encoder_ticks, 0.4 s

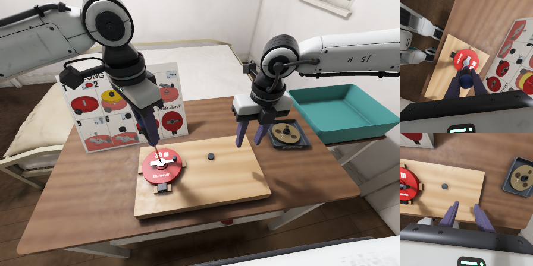R joints 107 46 -112 111 -82 77 -118, 426 -199 947, 0 0 -100, 1 -100 0, 48. L joints 93 26 -82 99 94 -99 -161, 441 81 1013, 0 0 -100, 81 59 0, 29. Torso joints 382. Base. Head -8 50. Camera 146 -11 1346, 64 -9 -77, -14 -99 0
3271,2566,776,3313,1118,2928,701,48,3103,2345,1120,3174,3117,923,218,29,382,0,0,2048,1957,2617

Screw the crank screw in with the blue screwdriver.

3269,2566,775,3313,1115,2925,701,48,3107,2342,1117,3172,3118,920,690,21,384,0,0,2048,1957,2617
